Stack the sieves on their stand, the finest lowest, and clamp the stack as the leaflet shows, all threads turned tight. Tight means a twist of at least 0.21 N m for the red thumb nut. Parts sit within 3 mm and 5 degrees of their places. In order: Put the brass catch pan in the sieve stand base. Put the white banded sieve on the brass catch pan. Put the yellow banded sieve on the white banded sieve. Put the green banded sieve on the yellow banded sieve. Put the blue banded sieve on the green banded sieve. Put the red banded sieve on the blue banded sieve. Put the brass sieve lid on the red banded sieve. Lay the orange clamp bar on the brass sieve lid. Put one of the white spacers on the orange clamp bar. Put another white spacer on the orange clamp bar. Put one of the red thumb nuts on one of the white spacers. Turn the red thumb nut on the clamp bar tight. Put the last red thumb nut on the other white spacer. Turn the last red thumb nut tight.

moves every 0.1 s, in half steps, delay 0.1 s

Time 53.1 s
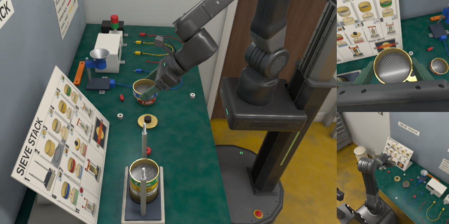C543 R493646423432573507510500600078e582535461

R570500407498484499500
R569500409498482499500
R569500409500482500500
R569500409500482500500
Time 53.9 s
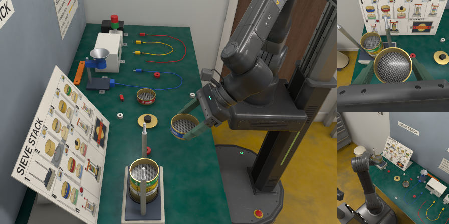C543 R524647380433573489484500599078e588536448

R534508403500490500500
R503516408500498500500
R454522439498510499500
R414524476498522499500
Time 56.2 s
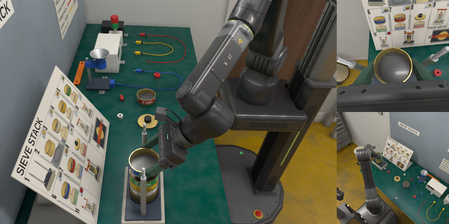C543 R493657361432574498497500600078e566551425

R501518503
R501514503
R501512503
R501510503
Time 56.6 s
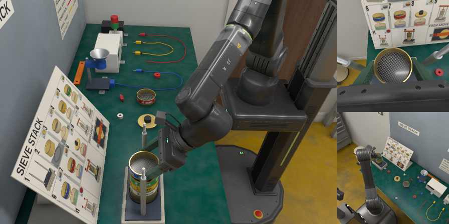C543 R493661362432574498497500600078e565552423

R501506503
hold
hold
R502500501500500500510
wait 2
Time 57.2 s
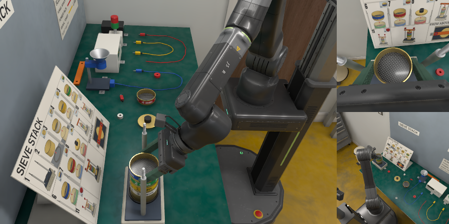C543 R493662362432574498497500600078e565553422

hold
hold
hold
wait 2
R514484503
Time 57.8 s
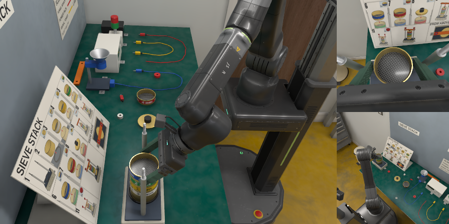C543 R493663362432574498497500600088e565553422

R531470504
R555462511
R570462521500500500509
R563470553
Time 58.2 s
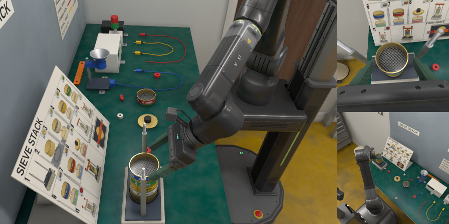C543 R502657363432574498497500600088e569549425

R544484586499504497500
R523500607499508497500
R510510612501512498500
R501520612502516496500
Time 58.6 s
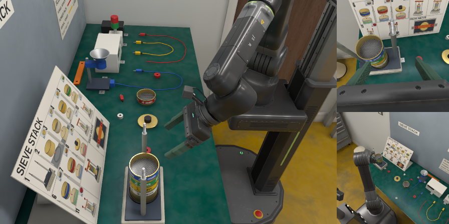C543 R510655384433574501502500600097e578540439

R495524611500516496500
R490528611499518497500
R488530610501520498500
R486532609501520498500
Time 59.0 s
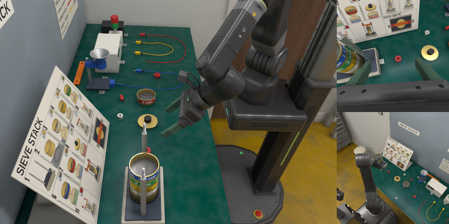C543 R509661408435576510515500599097e577539446

R486532609501522498500
R486532609499524497500
R486534609499524497500
R486534609501524498500
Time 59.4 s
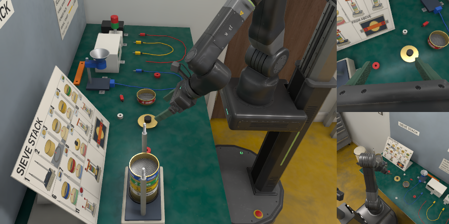C543 R506668431439577519531501595097e571539450

R486534609501526498500
R487534607499528497500
R487534607499528497500
R486536607501526498500
